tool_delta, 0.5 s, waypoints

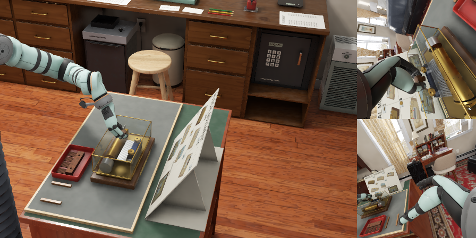R -531 815 825, 50 41 76, 80 10 -59, 81, tips 13 -10 103, 18 89 104, 3 90 105. L -159 953 1232, 52 83 19, -23 -8 97, 15, tips 13 -23 104, 18 -50 105, 3 -51 106. Base. Camera 1894, 2 58 81, 100 -4 0

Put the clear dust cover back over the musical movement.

R500500500500500500500 L504500503498496501485t500488497i499508498m501503498
